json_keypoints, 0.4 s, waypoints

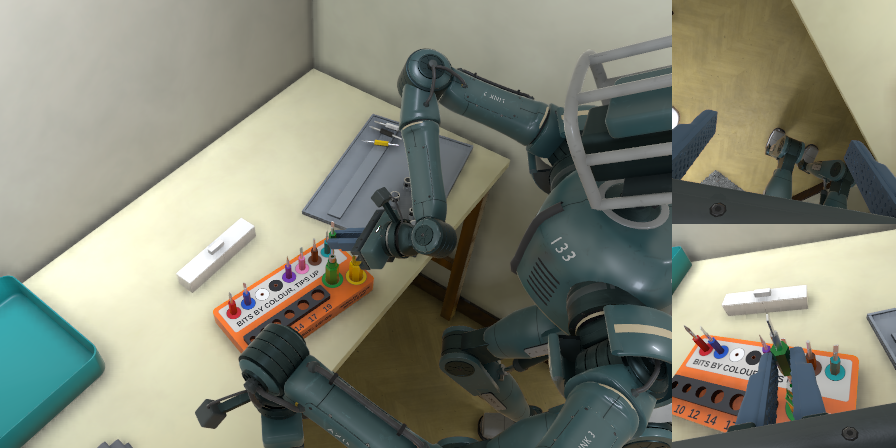R 474 -65 167, 82 -28 -50, -32 -95 0, 13. L 490 352 251, 0 0 -100, 26 -97 0, 110. Base. Camera 384 666 1060, 8 -65 -76, -99 -13 1
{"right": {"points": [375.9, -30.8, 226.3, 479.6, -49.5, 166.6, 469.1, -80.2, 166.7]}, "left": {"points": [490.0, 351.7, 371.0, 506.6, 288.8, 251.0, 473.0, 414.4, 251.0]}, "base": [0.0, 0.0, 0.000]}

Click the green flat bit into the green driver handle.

{"right": {"points": [376.5, -30.1, 216.3, 478.2, -54.4, 156.7, 471.6, -73.8, 156.8]}, "left": {"points": [489.9, 351.5, 371.1, 506.4, 288.6, 251.1, 472.9, 414.2, 251.1]}}
